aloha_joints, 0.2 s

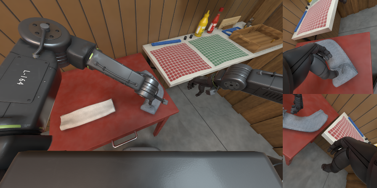R joints 112 81 -126 129 67 -48 31, 424 -275 904, -8 -4 -100, 90 42 -9, 39, tips 12 14 104, 18 65 105, 3 66 106, -10 66 102, -24 68 92. L joints 100 10 -117 118 56 -62 96, 391 -59 869, -14 6 -99, -90 41 16, 42, tips 12 -12 104, 18 -67 105, 4 -67 105, -11 -67 102, -23 -69 92. Torso joints 691. Base. Head 0 57. Camera 123 -2 1347, 54 0 -84, 0 -100 0
[1.749, 0.181, -2.040, 2.058, 0.971, -1.090, 1.677, 0.52, 0.012, -0.012, 0.104, 0.018, -0.067, 0.105, 0.004, -0.067, 0.105, -0.011, -0.067, 0.102, -0.023, -0.069, 0.092, 1.947, 1.413, -2.197, 2.256, 1.163, -0.839, 0.538, 0.49, 0.012, 0.014, 0.104, 0.018, 0.065, 0.105, 0.003, 0.066, 0.106, -0.010, 0.066, 0.102, -0.024, 0.068, 0.092, 0.691, 0.000, 0.000, 0.000, 0.002, 0.999]

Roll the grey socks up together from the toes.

[1.751, 0.186, -2.039, 2.079, 0.935, -1.101, 1.706, 0.55, 0.012, -0.011, 0.104, 0.018, -0.067, 0.105, 0.004, -0.067, 0.105, -0.010, -0.067, 0.102, -0.023, -0.070, 0.092, 1.947, 1.412, -2.197, 2.256, 1.163, -0.839, 0.538, 0.49, 0.012, 0.013, 0.104, 0.018, 0.065, 0.105, 0.004, 0.066, 0.106, -0.010, 0.066, 0.102, -0.024, 0.068, 0.092, 0.690, 0.000, 0.000, 0.000, 0.003, 1.000]
